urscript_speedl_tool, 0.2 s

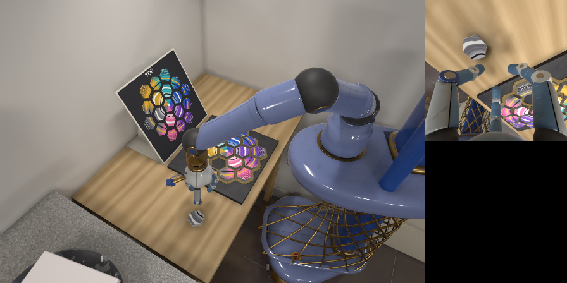R -50 821 519, 1 100 0, 8 0 100, 49, tips 0 -32 147, 28 16 147, -28 16 146. Base. Camera 892, -1 74 67, 100 1 0

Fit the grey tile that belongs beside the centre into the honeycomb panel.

speedl(in_tool([0.036, -0.160, 0.023, 0.00, -0.02, -0.65]), a=5)
rq_move(167)
set_thumb([0.000, 0.000, 0.000])
set_index([0.000, 0.000, 0.000])
set_middle([0.000, 0.000, 0.000])
set_base([0.000, 0.000, 0.00])
